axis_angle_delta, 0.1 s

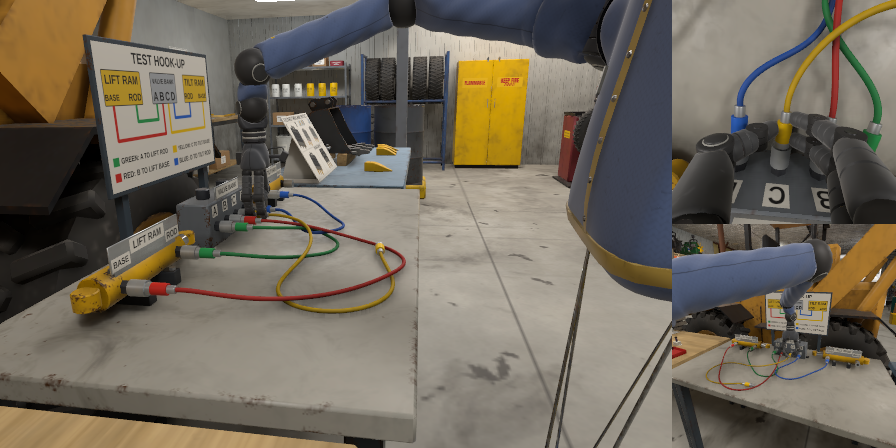R 868 -326 61, -1 0 -100, -18 98 0, 12, tips 0 -18 175, 15 16 177, -15 17 177. Base. Camera 332 758 354, 28 -92 -27, -96 -28 -2

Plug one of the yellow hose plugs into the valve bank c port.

position: -0.1 0.1 0.1; gripper: 0.0; thumb: 0.0 1.7 -0.7; index: 0.0 -1.3 -0.5; middle: 0.0 -1.4 -0.5
